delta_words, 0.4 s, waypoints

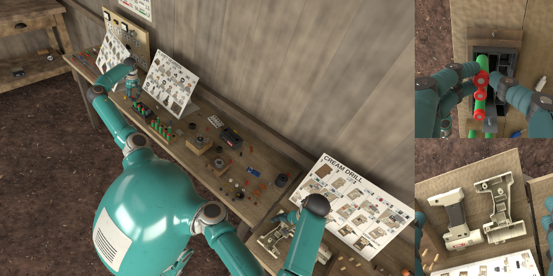R 399 852 338, 0 100 0, -52 0 86, 126, tips 0 -75 146, 12 74 147, -12 74 147. L -344 969 1202, 1 100 -2, 70 1 72, 8, tips 0 13 145, 12 -12 147, -12 -13 147. Base. Camera 1075, 8 73 68, 99 -11 0

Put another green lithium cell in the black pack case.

R right 0t500500500 L down 6 close 8t500492496i500506498m500507498 B500500500
